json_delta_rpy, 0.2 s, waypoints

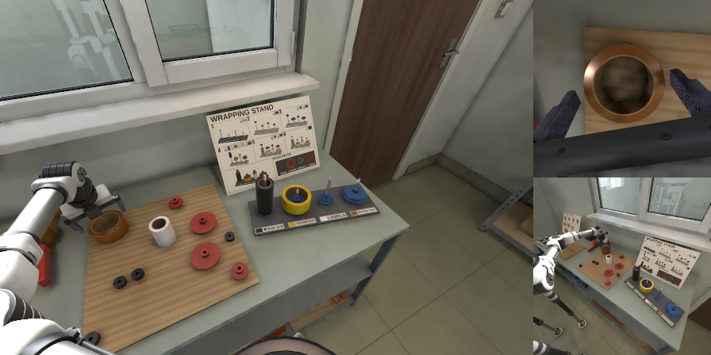R 593 604 75, 16 19 -97, 81 -59 1, 110. Base. Camera 252 17 658, 72 15 -67, 20 -98 0

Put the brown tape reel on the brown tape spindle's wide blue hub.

{"arm": {"position": {"x": 0.8, "y": 0.1, "z": -24.1}, "rotation": {"roll": 0.1, "pitch": 0.0, "yaw": 0.0}}, "base": {"forward": -0.1, "left": 0.0, "turn_left": 0.0}}
